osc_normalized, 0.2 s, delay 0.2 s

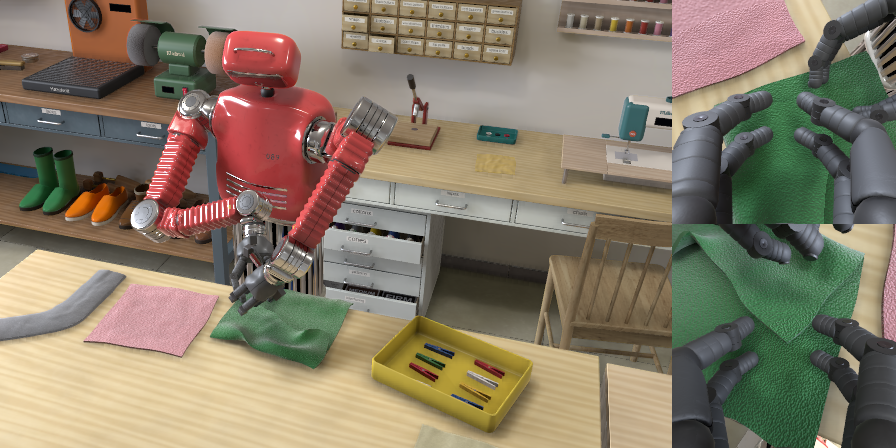R 403 203 30, 61 43 -67, 57 -82 0, 49, tips 18 -33 146, 18 32 147, -18 33 147, -18 -33 147. L 481 232 74, -12 -63 -77, -99 17 1, 20, tips 18 18 147, 18 -18 147, -18 -18 146, -18 18 146. Camera 1613 1100 1074, -76 -43 -49, -50 87 2

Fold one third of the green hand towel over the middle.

[0.000, 0.000, 0.000, 0.000, 0.000, 0.000, 0.22, 0.000, 0.000, 0.000, 0.000, 0.000, 0.000, 0.000, 0.000, 0.000, 0.000, 0.000, 0.000, 0.000, -0.031, -0.010, 0.002, 0.004, -0.079, 0.68, 0.000, 0.000, 0.000, 0.000, 0.000, 0.000, 0.000, 0.000, 0.000, 0.000, 0.000, 0.000]
